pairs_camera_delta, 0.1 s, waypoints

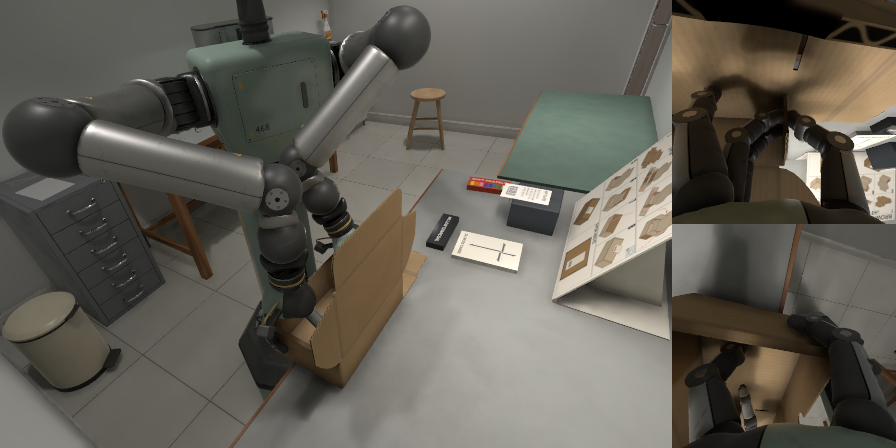R -77 215 681, 2 83 56, -97 -12 22, 102, tips 0 -51 145, 23 13 144, 0 69 147, -23 51 147. L 87 126 804, 51 78 36, 47 -60 65, 0, tips 0 10 142, 23 -76 146, 0 -6 145, -23 -5 147. Base. Camera 1388, -9 -81 -58

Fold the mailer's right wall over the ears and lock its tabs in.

R: position x=+2 y=+7 z=+3 rotation rx=-1.2 ry=-7.6 rz=-4.8 grip=-6 thumb thumb_x=+0 thumb_y=+5 thumb_z=-1 index index_x=+0 index_y=-1 index_z=+0 middle middle_x=+0 middle_y=+0 middle_z=+0 ring ring_x=+0 ring_y=-10 ring_z=-1 | L: position x=-3 y=+4 z=+9 rotation rx=+1.4 ry=+0.1 rz=-0.3 thumb thumb_x=+0 thumb_y=-15 thumb_z=-8 index index_x=+0 index_y=+4 index_z=+2 middle middle_x=+0 middle_y=+13 middle_z=-6 ring ring_x=+0 ring_y=+14 ring_z=-6 | base forward=+0 left=+0 turn_left=+0.0
